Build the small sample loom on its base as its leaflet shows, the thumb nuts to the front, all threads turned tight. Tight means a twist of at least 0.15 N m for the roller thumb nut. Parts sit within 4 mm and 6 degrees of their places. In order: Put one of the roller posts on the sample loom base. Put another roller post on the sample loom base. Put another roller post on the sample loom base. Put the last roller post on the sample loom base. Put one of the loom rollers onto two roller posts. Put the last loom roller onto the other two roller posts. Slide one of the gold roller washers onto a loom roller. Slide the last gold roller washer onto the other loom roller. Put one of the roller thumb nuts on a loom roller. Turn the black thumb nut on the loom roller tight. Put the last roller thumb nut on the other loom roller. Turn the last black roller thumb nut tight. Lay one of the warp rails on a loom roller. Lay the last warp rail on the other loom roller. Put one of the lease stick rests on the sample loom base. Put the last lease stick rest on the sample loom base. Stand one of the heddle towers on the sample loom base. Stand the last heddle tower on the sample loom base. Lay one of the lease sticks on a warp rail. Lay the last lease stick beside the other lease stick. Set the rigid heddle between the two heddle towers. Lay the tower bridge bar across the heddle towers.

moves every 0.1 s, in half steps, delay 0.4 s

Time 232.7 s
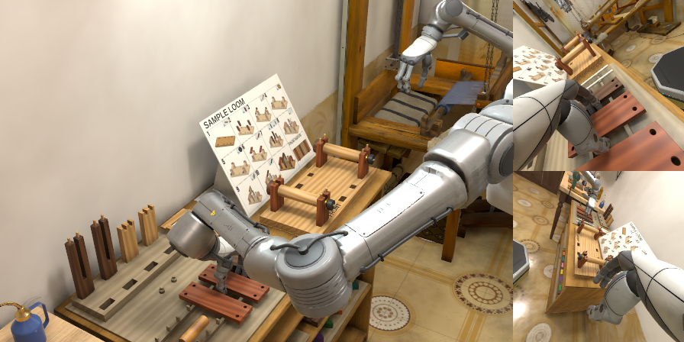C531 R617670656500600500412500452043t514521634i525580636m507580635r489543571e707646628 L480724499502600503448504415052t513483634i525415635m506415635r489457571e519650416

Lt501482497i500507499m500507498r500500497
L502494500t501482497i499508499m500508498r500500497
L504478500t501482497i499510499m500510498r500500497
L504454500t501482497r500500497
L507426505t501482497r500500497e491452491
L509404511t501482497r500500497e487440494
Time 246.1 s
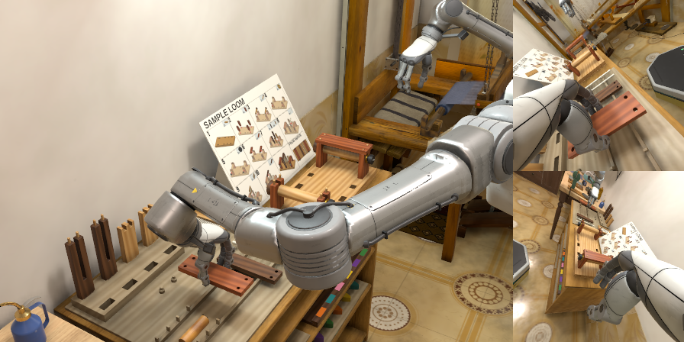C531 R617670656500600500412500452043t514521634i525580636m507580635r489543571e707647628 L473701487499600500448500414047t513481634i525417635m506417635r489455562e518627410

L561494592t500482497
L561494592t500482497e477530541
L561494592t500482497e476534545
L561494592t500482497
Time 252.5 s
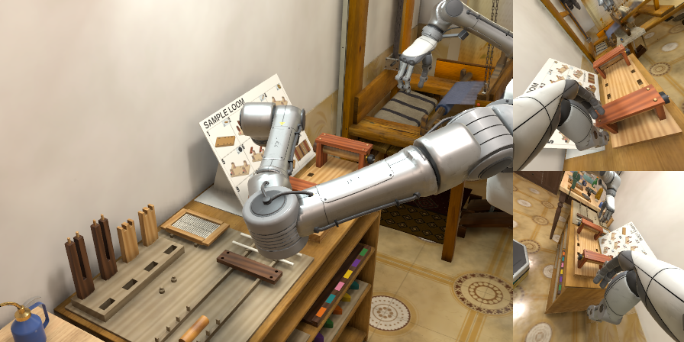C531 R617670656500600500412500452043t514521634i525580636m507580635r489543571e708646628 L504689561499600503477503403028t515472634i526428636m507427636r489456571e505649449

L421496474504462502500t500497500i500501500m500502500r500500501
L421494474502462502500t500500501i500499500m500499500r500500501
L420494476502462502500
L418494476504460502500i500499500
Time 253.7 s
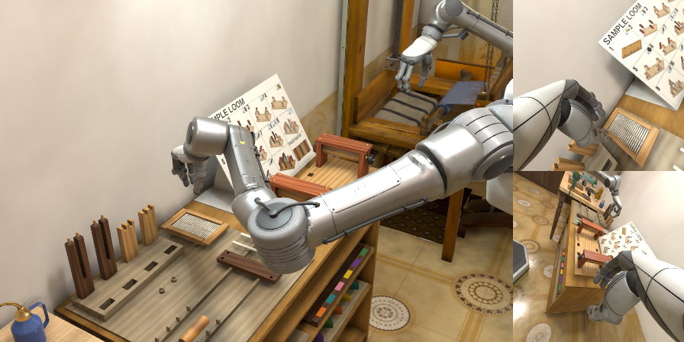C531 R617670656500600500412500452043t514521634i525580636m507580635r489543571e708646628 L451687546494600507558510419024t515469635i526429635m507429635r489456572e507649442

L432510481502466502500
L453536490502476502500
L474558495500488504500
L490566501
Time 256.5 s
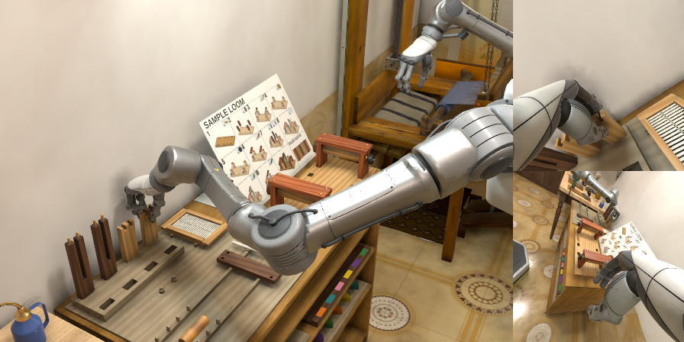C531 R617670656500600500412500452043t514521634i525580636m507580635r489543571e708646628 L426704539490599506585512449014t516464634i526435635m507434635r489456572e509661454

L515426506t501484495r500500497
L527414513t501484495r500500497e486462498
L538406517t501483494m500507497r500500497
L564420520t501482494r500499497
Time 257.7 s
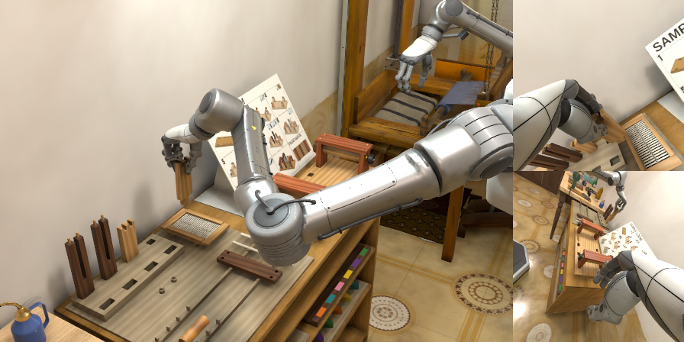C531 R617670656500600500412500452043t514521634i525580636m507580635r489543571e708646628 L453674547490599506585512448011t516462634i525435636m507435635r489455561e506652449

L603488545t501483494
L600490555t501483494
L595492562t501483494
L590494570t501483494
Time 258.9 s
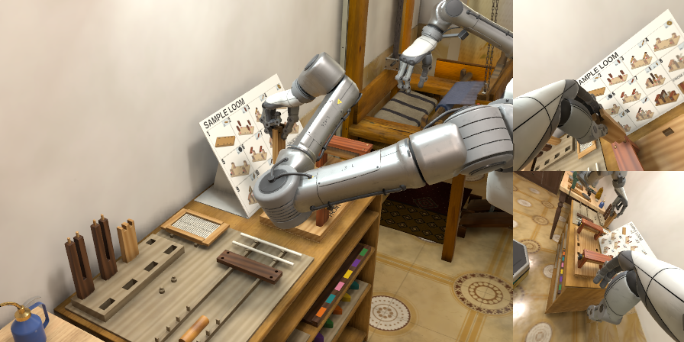C531 R617670656500600500412500452043t514521634i525580636m507580635r489543571e708646628 L514670584493600504585508448011t516462634i525435636m507435635r488453560e512661494

L546550582t500483494e544514564
L544556580t500483494e547514560
L541556576t500483494e548512554
L530556554t500483494e538514535
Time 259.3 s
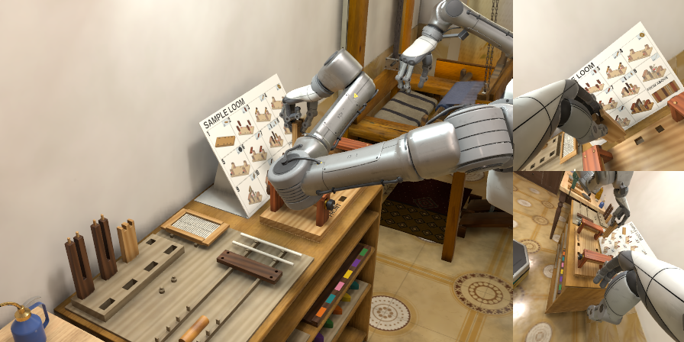C531 R617670656500600500412500452043t514521634i525580636m507580635r489543571e708646628 L527677602494600503585507448011t516462634i526435636m507435635r488453560e520663511

L516550530t500483494
L505530511t500483494
Lt500483494
Lt500483494
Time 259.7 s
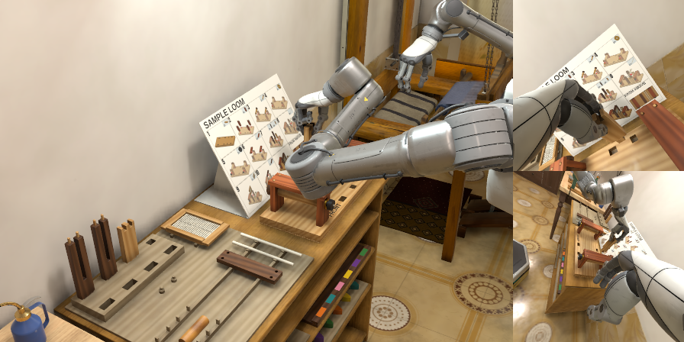C531 R617670657500600500412500452043t514521634i525580636m507580635r489543571e708646628 L536689618493600503585507448011t516462634i526435636m507435635r488453560e530665523

L499498496t500483494
L499498496502500500500t500483494
Lt500483494
L499504496t500483494
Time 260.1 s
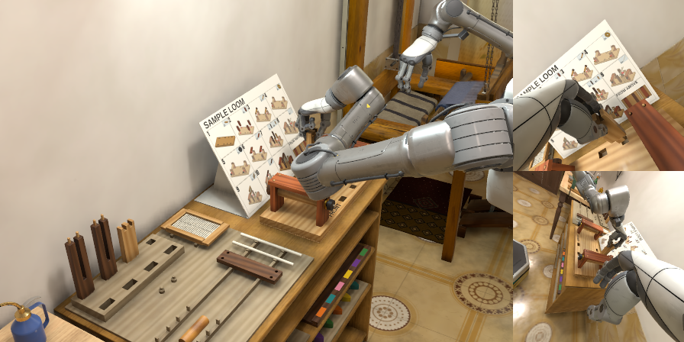C531 R617670656500600500412500452043t514521634i525580636m507580635r489543571e708646628 L536693620493600504585508448011t516462634i526435636m507435635r488453560e532667523

L499514496502500500500t500483494
L499522496t500483494
L499524496504498502500t500483494
L500520496t500483494
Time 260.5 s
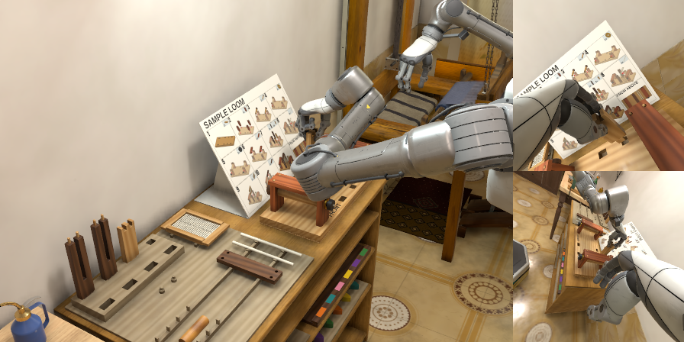C531 R617670656500600500412500452043t514521634i525580636m507580635r489543571e708646628 L536693620493600505585508448011t516462634i526435636m507435635r488453560e531667523

L500512498t500483494
L500508498t500483494
L500508496t500483494
L500512496t500483494
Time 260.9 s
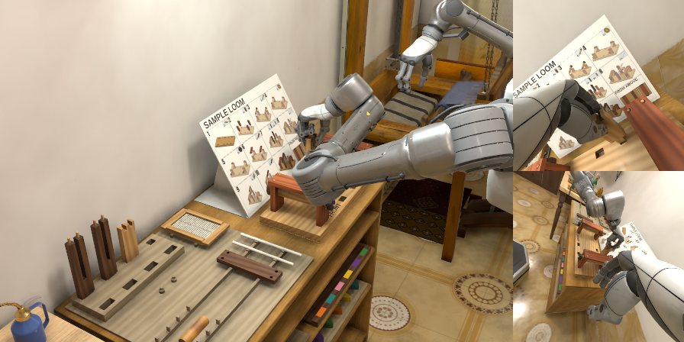C531 R617670656500600500412500452043t514521634i525580636m507580635r489543571e708646628 L536698620492599506586510449011t516462634i526435636m507435635r488453560e532670521

L498516498t500483494m499508496
L498518498t500483494
L500518498t500483494
L500512496t500483494
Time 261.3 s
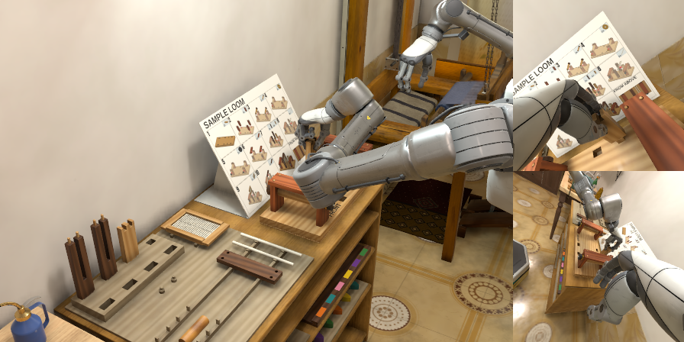C531 R617670656500600500412500452043t514521634i525580636m507580635r489543571e708646628 L536701620492599506586510449011t516462634i526435636m507435635r488453560e533671521

L500506496t500483494m500507497
Lt500483494
Lt500483494
Lt500483494
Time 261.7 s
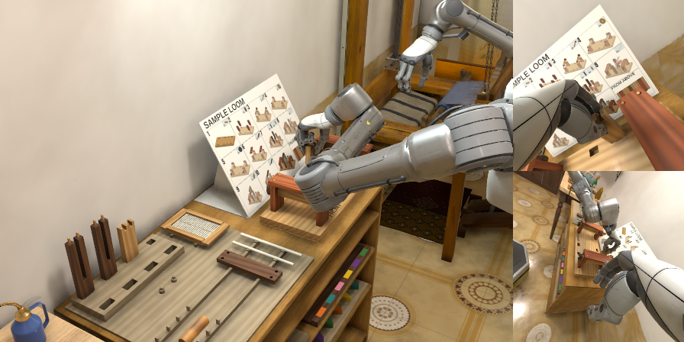C531 R617670656500600500412500452043t514521634i525580636m507580635r489543571e708646628 L536705620492599506586510449011t516462634i526435636m506435635r488453560e534673520

Lt500492498i499504499m500504499
Lt500500501i500500501m499500500
L500500498498500500500t500501500i500499500m500499500
hold
L498486498t500500499i500499499m500499500e493488505
L499458496t500501500i500499500m500499500
L488436480502500500500t499505500i500495500m500495500
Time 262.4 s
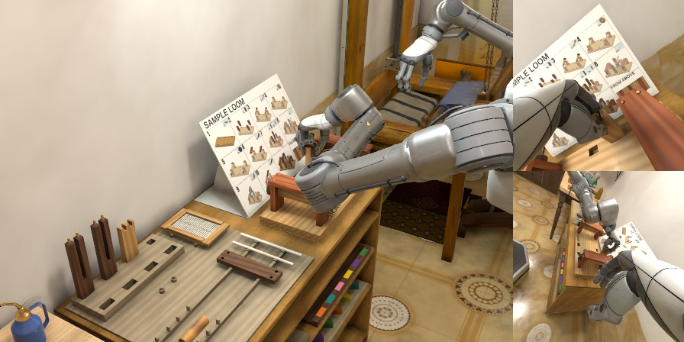C531 R617670656500600500412500452043t514521634i525580636m507580635r489543571e708646628 L536705620492599506586510449013t516464635i526434636m507434635r488453560e534673520

L471430454t499506500i500496500r500502505
L450448431t499504499r500501505
L436474417m500499500r500501506e449492427
L428492411m500501500r501501506e448496413
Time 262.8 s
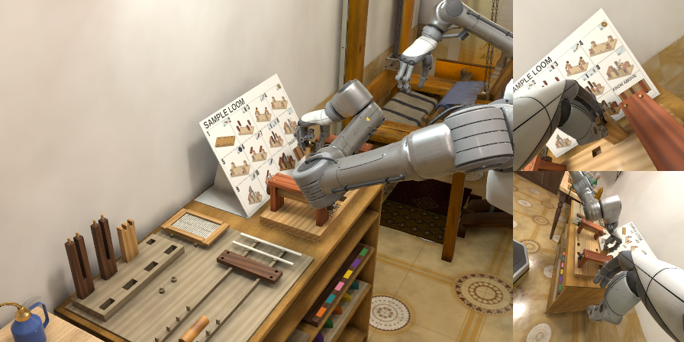C531 R617670657500600500412500452043t514521634i525580636m507580635r489543571e708646628 L535698619492599506586510449017t516465635i526432636m507432635r488453560e531670520

L427500408e453498408
L428500411r501502504e459496404
L428498411r500501502e464490403
L428498411498502502500
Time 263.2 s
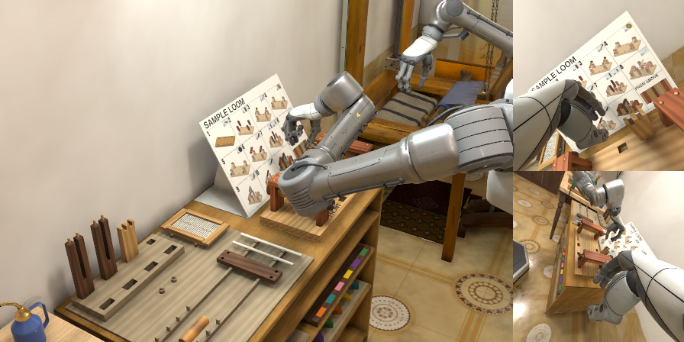C531 R617670656500600500412500452043t514521634i525580636m507580635r489543571e708646628 L523691603492599507586510449025t515469634i526429636m507428635r489455567e521668505

L426498412
L424498414
L422498418e480472405
L419496419e483466409
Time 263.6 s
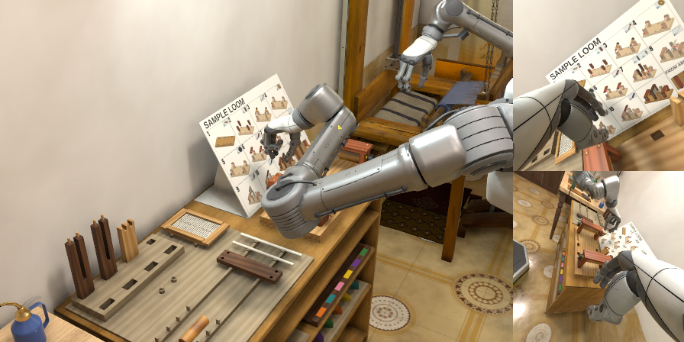C531 R617670656500600500412500452043t514521634i525580636m507580635r489543571e708646628 L508691584492599506585511449024t515469634i526429636m507429635r489457571e513667484

L417496423e489466414
L415496425e493466423
L414494429e495462429
L412492433e498462437
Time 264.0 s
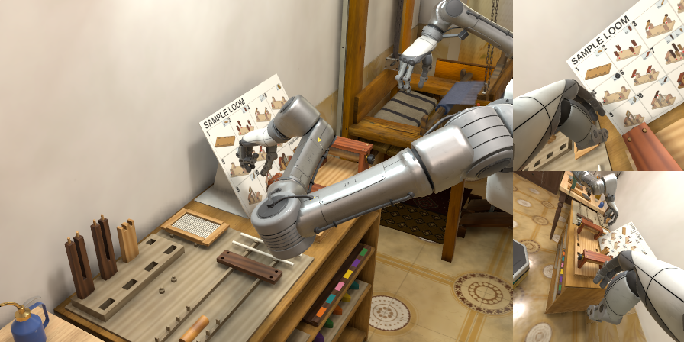C531 R617670656500600500412500452043t514521634i525580636m507580635r489543571e708646628 L491691567491599506585510448024t515469634i526429636m507429635r489457571e508661463

L407492436502500502500e498462447
L407492440
L404492442500500502500
L402492444
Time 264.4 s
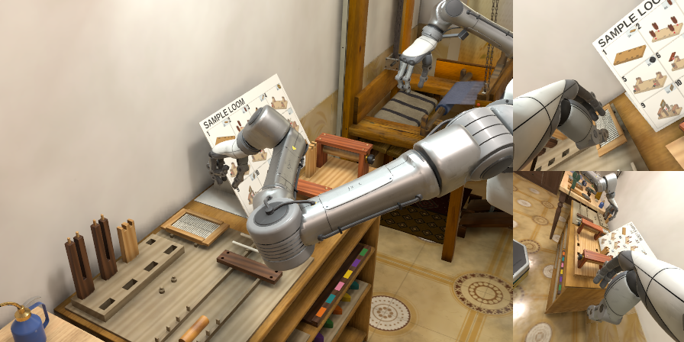C531 R617670656500600500412500452043t514521634i525580636m507580635r489543571e708646628 L472690552492599506585510448024t515469634i526429636m507429635r489457571e507653447

L402490447
L401490449
L403488450
L403490450500500504500
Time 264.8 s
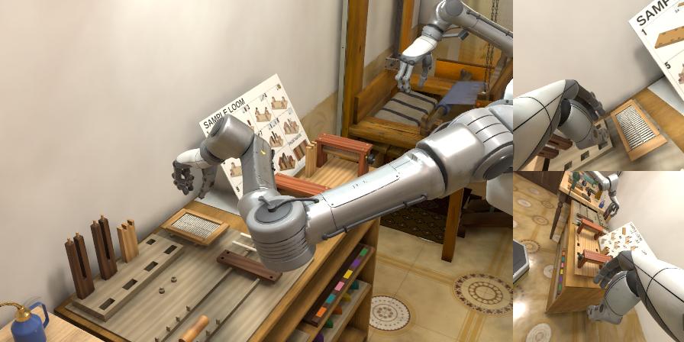C531 R617670656500600500412500452043t514521634i525580636m507580635r489543571e708647628 L454689541491599506585511448024t515469634i526429636m507429635r489457571e507647440

L403492450e492486519
L418508460e490498529
L443534475e494516532
L471558490
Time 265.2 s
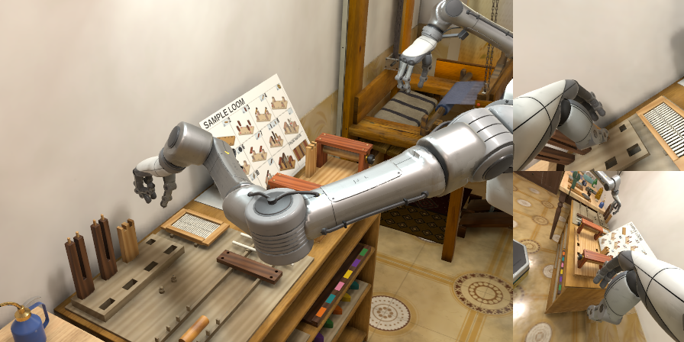C531 R617670656500600500412500452043t514521634i525580636m507580635r489543571e708646628 L430687529491599506584511448024t515469634i526429636m507429635r489457571e506641438

L490566499
L500560502
L504548500
L504530500
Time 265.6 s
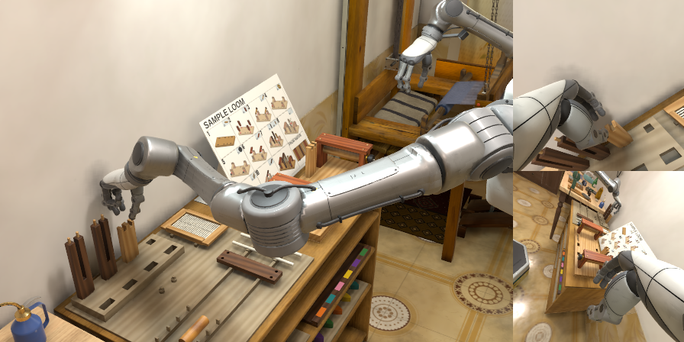C531 R617670656500600500412500452043t514521634i525580636m507580635r489543571e708647628 L416693523491599506584511448024t515469634i526429636m507429635r489457571e505642443

hold
L504500500
hold
hold
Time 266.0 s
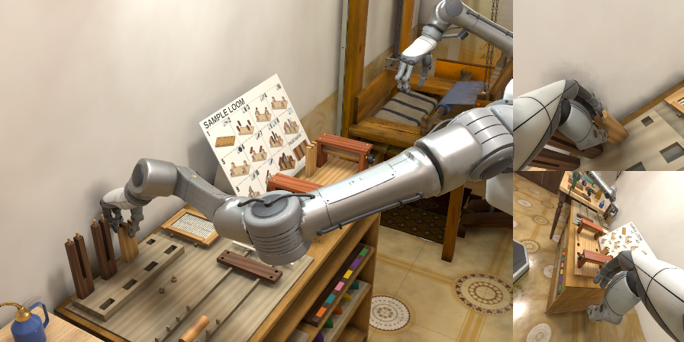C531 R617670656500600500412500452043t514521634i525580636m507580635r489543571e708646628 L416704523490599506584511448024t515469634i526429636m507429635r489457571e506648445

L504494500502500502500t500498501i500504500m500503501
L506492501t500497501i500506500m500504501
Lt501496501m500505500
Lt501495500i499506500m500506500
Lt501494500i499506500m500506500
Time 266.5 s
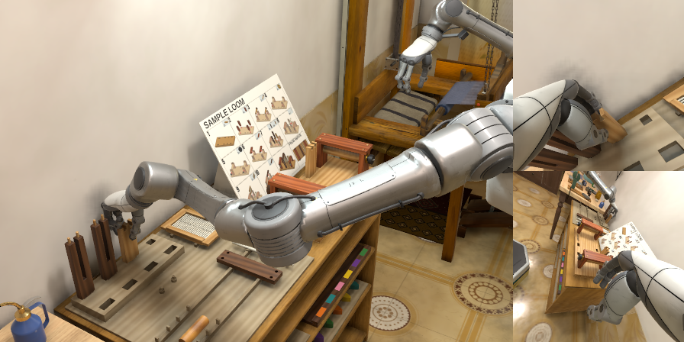C531 R617670656500600500412500452043t514521634i525580636m507580635r489543571e708646628 L416705523490599506584512448024t515469634i526429636m507429635r489457571e506649445

Lt500498500i500504500m500506500
Lt501494498i500503498m500502498
L502496498t501487496i499505498m500504497r500499498
L502482498t502480493i498507497m499506496r500500497
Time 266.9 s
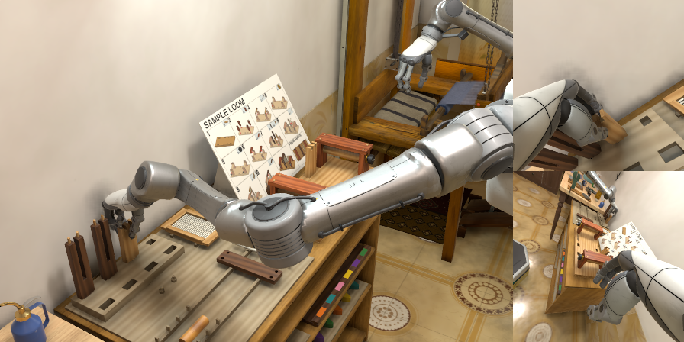C531 R617670656500600500412500452043t514521634i525580636m507580635r489543571e708646628 L416704523489599506584513448014t516466635i526435636m507435636r489457571e506649444

L504460500t502481493i498508497m499508496r500500497
L510440503t502481494i498510497m499509496r500500497
L517426506t502482494r500500497
L531412514500500498500t501482494r500500497
